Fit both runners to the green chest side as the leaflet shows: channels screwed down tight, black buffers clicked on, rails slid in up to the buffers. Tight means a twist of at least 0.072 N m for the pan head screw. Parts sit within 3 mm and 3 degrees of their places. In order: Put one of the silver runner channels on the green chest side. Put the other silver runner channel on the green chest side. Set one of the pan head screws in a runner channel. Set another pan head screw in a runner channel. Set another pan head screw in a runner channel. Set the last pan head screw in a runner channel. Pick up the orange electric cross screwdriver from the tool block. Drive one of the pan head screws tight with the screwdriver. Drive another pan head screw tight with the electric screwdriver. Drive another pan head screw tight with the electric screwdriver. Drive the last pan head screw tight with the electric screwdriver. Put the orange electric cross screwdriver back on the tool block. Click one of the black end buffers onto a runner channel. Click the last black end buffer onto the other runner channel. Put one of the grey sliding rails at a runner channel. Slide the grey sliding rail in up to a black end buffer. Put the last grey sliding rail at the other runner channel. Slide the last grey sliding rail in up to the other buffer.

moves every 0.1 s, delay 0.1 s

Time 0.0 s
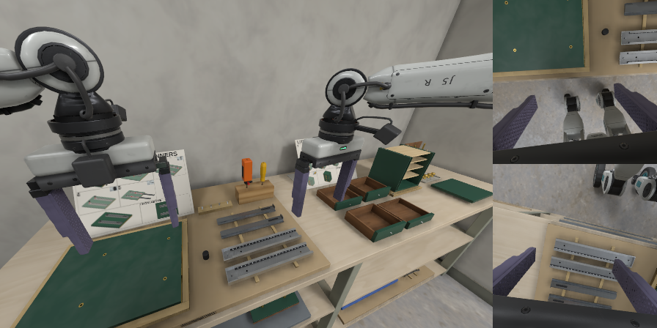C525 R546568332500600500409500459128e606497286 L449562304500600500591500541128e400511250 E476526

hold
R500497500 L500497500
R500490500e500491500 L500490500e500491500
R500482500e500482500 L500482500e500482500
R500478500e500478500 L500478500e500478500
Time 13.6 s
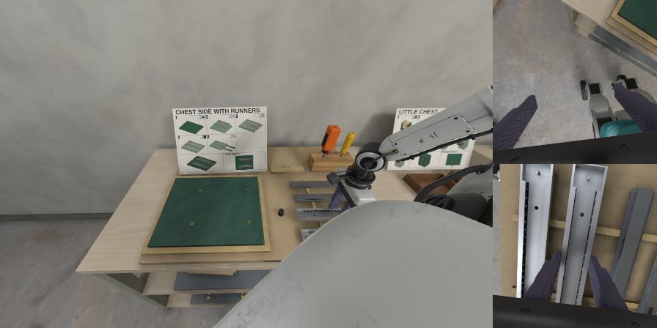C541 R580629333501600500498500600045e608500300 L413556242500600500578500563128e383515178 E461541

R470475509
R460484510
R454492509
R451496509
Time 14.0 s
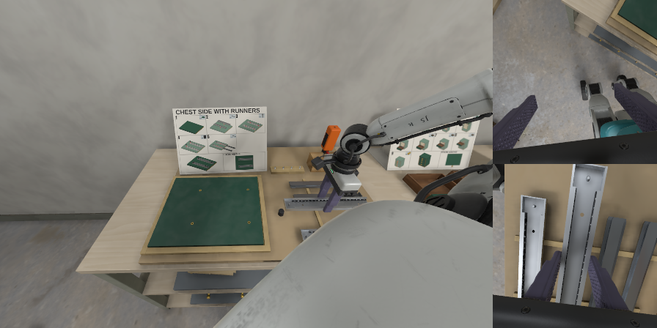C541 R563621337501600500498500600045e607503304 L413556242500600500578500563128e383515178 E461541

R450497509
R457497508
R470498506
R479498505
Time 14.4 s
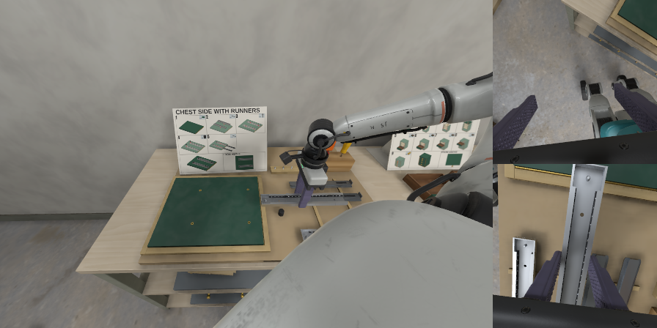C541 R545620340501600500498500600045e607521313 L413556242500600500578500563128e383515178 E461541

R481498504
R482499503
R483499504
R478498505
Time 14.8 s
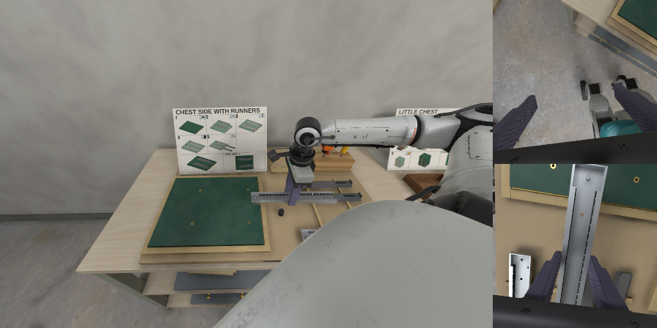C541 R537620342500600500498500600045e607548315 L413556242500600500578500563128e383515178 E461541

R472498505
R468498506501500500500
R462498507e463526518
R455497508500500501500e458515522
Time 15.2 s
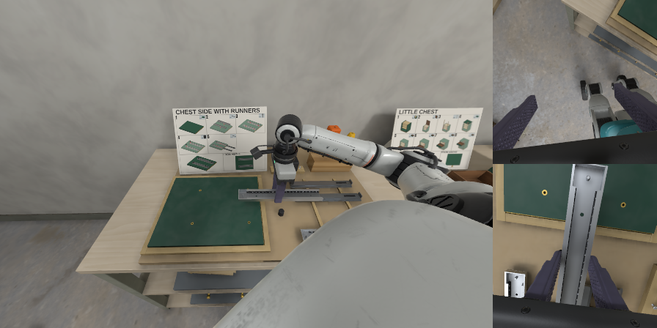C541 R523619344501600500498500600045e592568321 L413556242500600500578500563128e383515178 E461541

R450496509e455504524
R449496509e456496523
R450496509e457491521
R451496509e458487519
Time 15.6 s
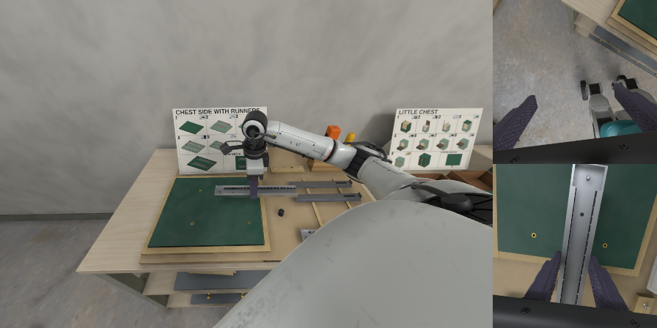C541 R501618348501600500498500600045e572568331 L413556242500600500578500563128e383515178 E461541

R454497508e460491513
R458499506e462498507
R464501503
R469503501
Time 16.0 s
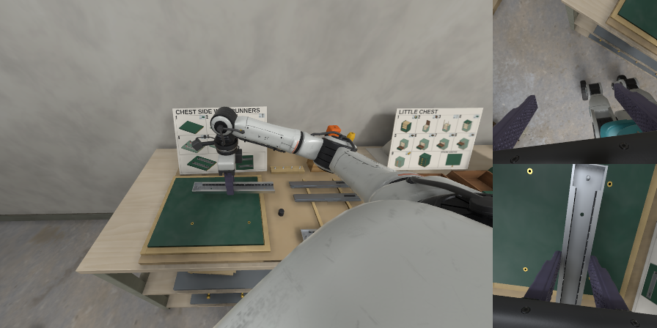C541 R482618351501600500498500600045e554565335 L413556242500600500578500563128e383514178 E461541

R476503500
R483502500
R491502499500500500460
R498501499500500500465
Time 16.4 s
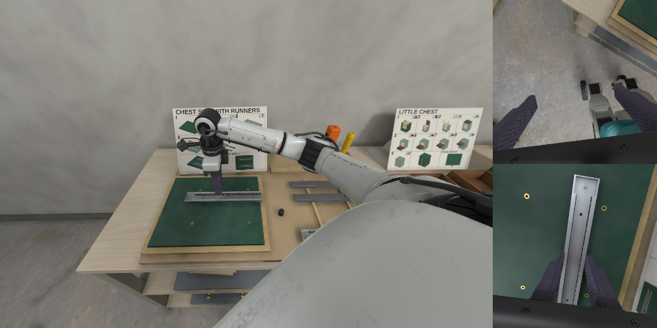C541 R474619351501600500498500600035e546566335 L413556242500600500578500563128e383514178 E461541

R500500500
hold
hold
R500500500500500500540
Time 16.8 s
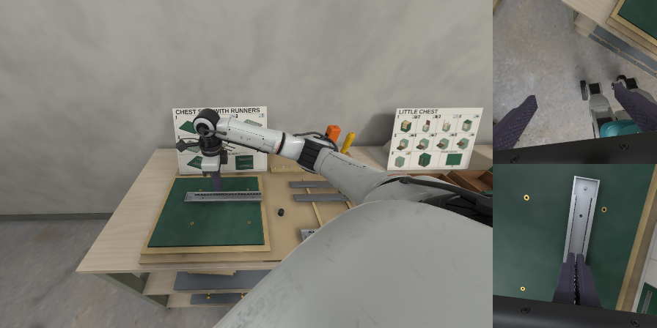C541 R474619351500600500498500600000e546566335 L413556242500600500578500563128e383515178 E461541

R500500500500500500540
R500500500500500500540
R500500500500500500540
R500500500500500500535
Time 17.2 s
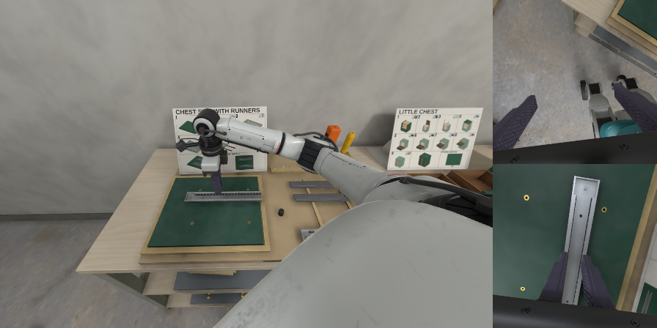C541 R474619351500600500498500600041e546566335 L413556242500600500578500563128e383515178 E461541

hold
hold
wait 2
R500502500
R501506500
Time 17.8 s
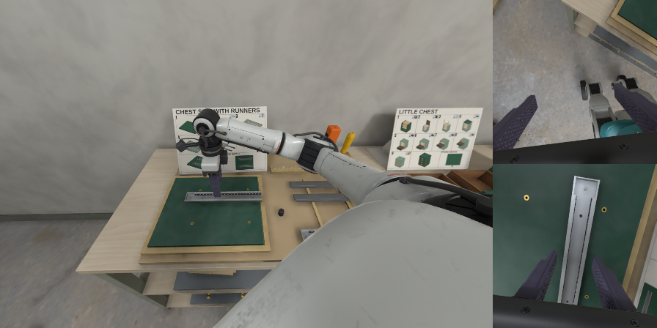C541 R474619351500600500498500600058e546566335 L413556242500600500578500563128e383515178 E461541

R501513501
R502521502
R502524501
R501523501
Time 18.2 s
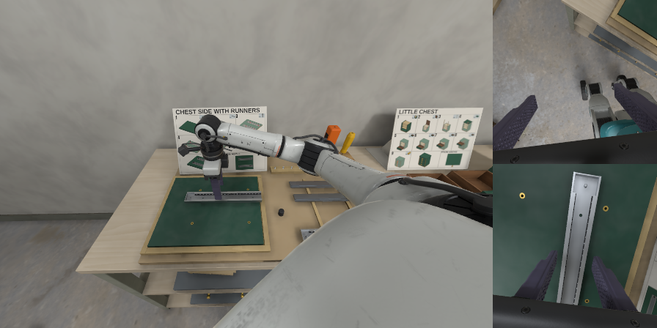C541 R475626351501600500498500600058e547569334 L413556242500600500578500563128e383515178 E461541

R500519501
R500513500
R500507500
hold
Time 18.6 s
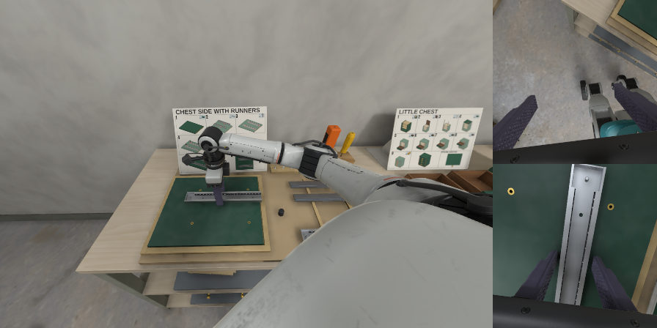C541 R475633351501600500498500600058e547571333 L413556242500600500578500563128e383515178 E461541

R500500500
hold
R500500500500500500460
R500500500500500500460
R500499500500500500460
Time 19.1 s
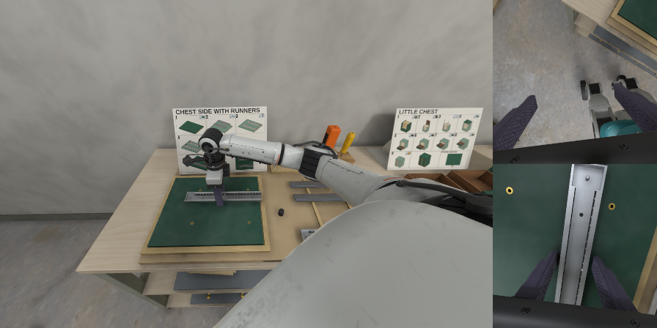C541 R475633352500600500498500600058e547571333 L413556242500600500578500563128e383515178 E461541

R500499500500500500460
R500499500500500500490
R500497500500500500490
R500492500500500500490
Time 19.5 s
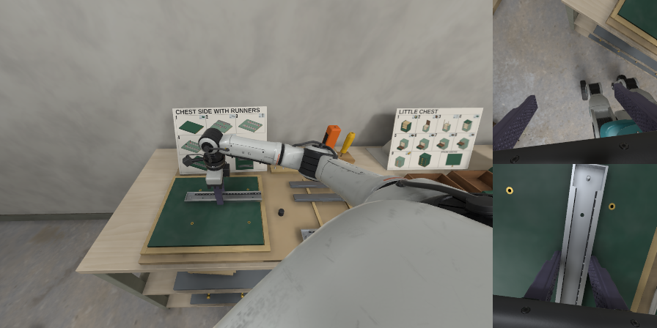C541 R475633351500600500498500600045e548571333 L413556242500600500578500563128e383514178 E461541

R498489505
R494489513
R491492519
R490497522
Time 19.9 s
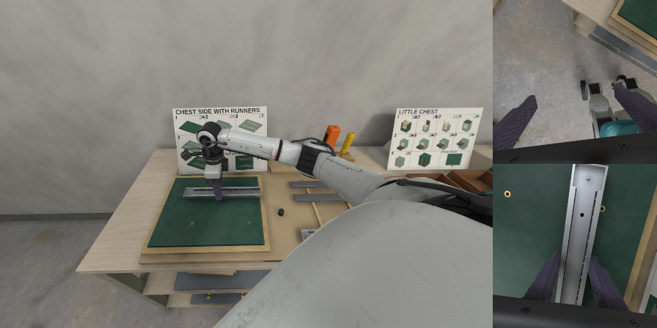C541 R473629357500600499498501600045e544568334 L413556242500600500578500563128e383514178 E461541

R492502518
R495505511
R498504506501500501500
hold
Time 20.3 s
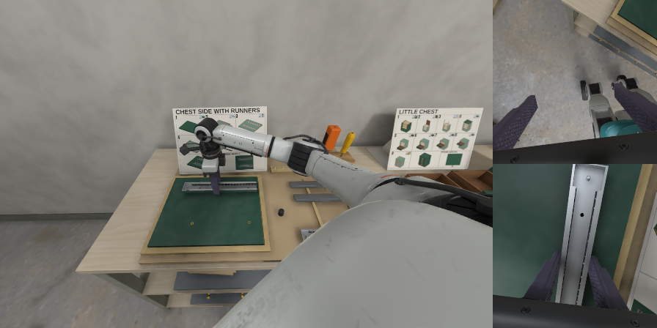C541 R470631362500600500498500600045e540567334 L413556242500600500578500563128e383514178 E461541

R500499500
hold
hold
R500501499
R499505499
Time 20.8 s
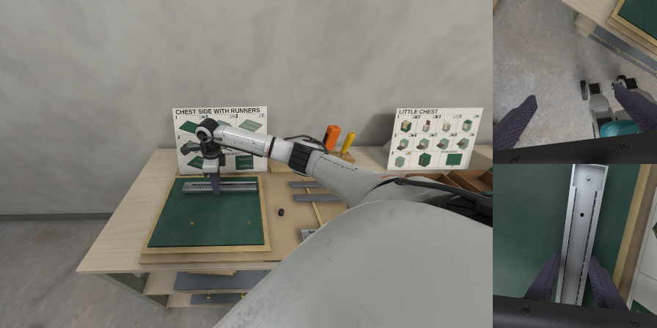C541 R470631362500600500498500600045e540567334 L413556242500600500578500563128e383514178 E461541

R499507499
R500506499
R500504500
R500501500
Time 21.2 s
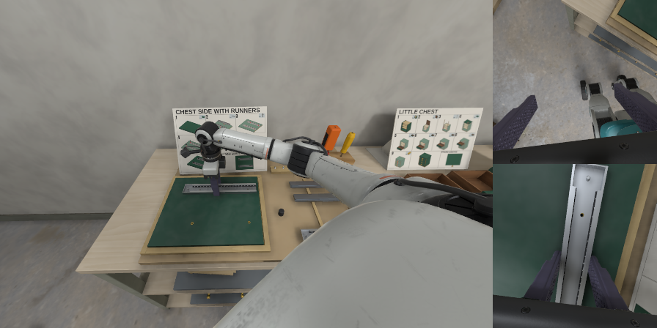C541 R470633362500600500498500600045e540568333 L413556242500600500578500563128e383515178 E461541

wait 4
R501501499500499500500
hold
hold
hold
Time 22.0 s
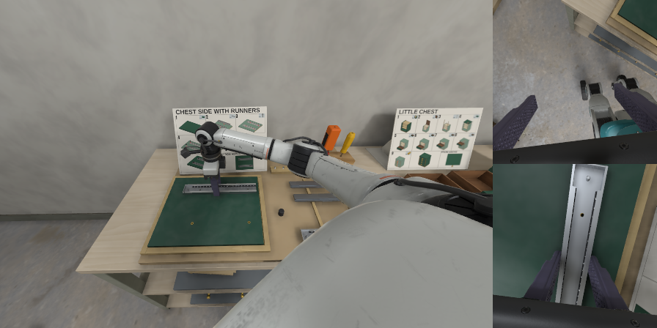C541 R470633362500600500497500600045e540568333 L413556242500600500578500563128e383514178 E461541

R500499500
hold
hold
hold
R500500500500500500513
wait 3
R500498500
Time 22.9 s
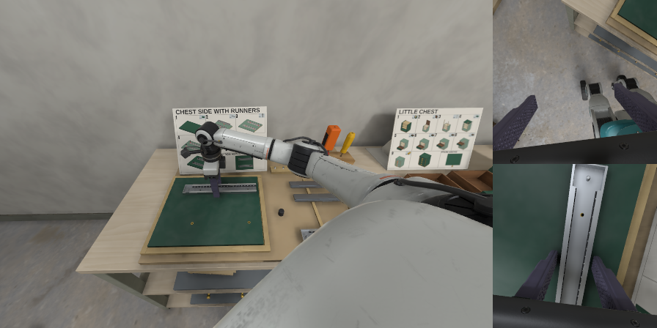C541 R470633362500600500497500600058e540568333 L413556242500600500578500563128e383514178 E461541

R500494500
R501487500
R502476499
R509471496
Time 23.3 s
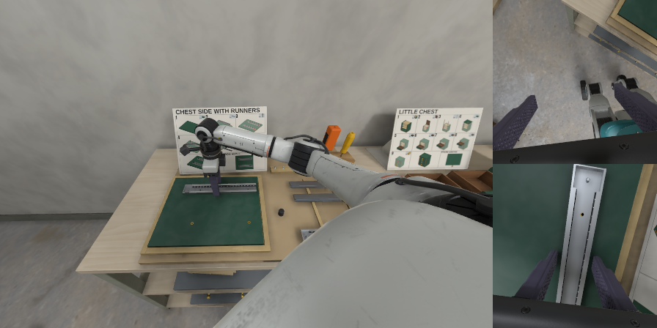C541 R471625361499600500497500600058e541566334 L413556242500600500578500563128e383515178 E461541

R525478489
R538489482
R545498479
R547502479
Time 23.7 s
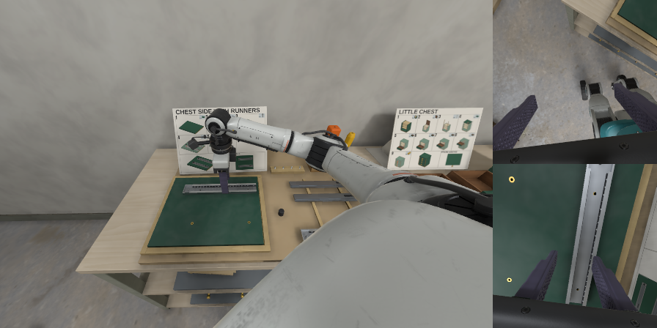C541 R485621355499600501497499600058e558565335 L413556242500600500578500563128e383515178 E461541

R547504478
R546504478
R547504478
R547503478
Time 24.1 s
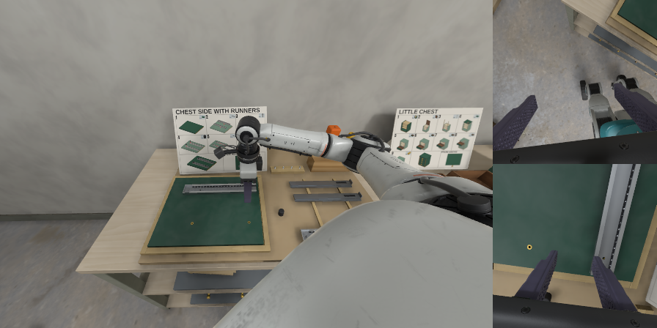C541 R506622345499600501497499600058e580562330 L413556242500600500578500563128e383515178 E461541

R547503478
R547503478
R547503478
R546503478
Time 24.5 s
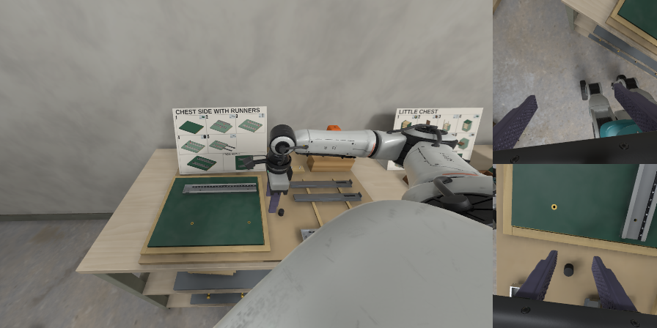C541 R527624335499600501497499600058e601548321 L413556242500600500578500563128e383515178 E461541

R546503479
R547503479
R547503479
R546502479
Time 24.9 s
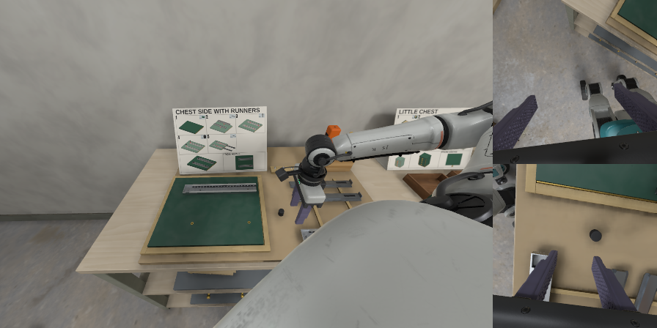C541 R548625326500600500497499600058e613524307 L413556242500600500578500563128e383515178 E461541

R546502479
R545502481
R539502482e501470471
R531502485
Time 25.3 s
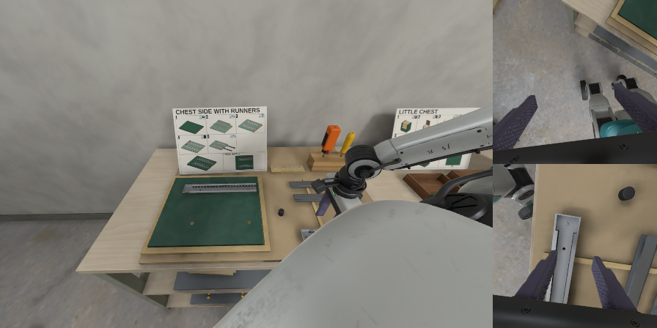C541 R569626316499600500497500600058e615506292 L413556242500600500578500563128e383515178 E461541

R521501490
R512501494
hold
R501500499
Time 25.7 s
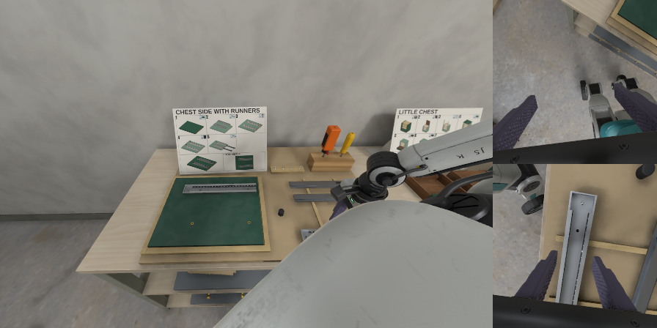C541 R574626314500600500497500600058e615501288 L413556242500600500578500563128e383515178 E461541

hold
R500500500
R501501500
R504503500
R508506500
R514510501
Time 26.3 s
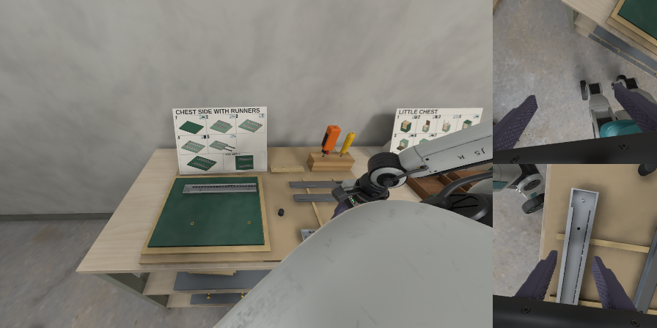C541 R577629314500600500497500600058e615502288 L413556242500600500578500563128e383515178 E461541

R517514501
R512516500
R506516500
R503512500
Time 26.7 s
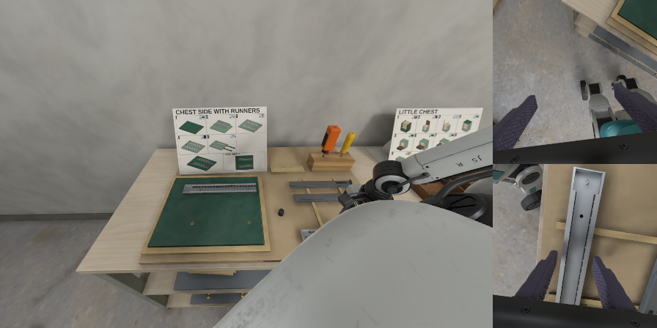C541 R581635314500600500497500600058e615504291 L413556242500600500578500563128e383515178 E461541

R501508500
hold
hold
hold
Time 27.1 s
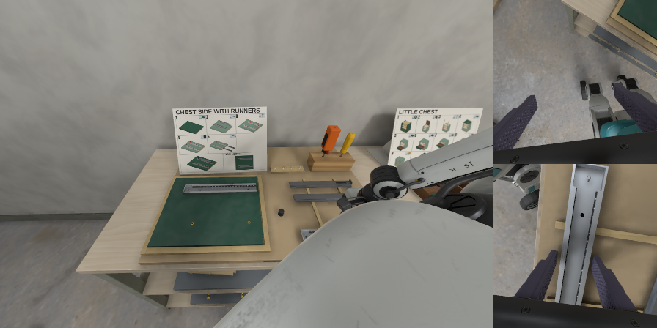C541 R581637314500600500497500600058e615506292 L413556242500600500578500563128e383515178 E461541

R500500500500501500460
R500500500500501500460
R500500500500500500460
hold
R500500500500500500460
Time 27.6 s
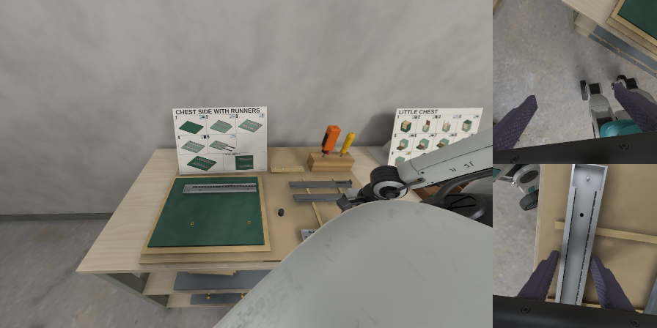C541 R581637314500600500498500600045e615506292 L413556242500600500578500563128e383515178 E461541

R501500500500500500490
R500498501500500500490
R499493501500500500490
R497485502
R493474505
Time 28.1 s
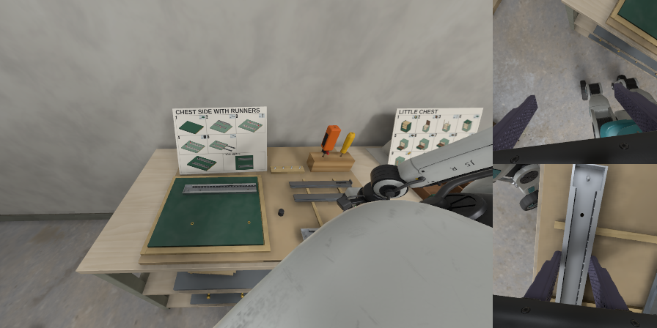C541 R581635314500600500498500600045e615504290 L413556242500600500578500563128e383515178 E461541

R486469507
R471476508
R459486509
R452494510
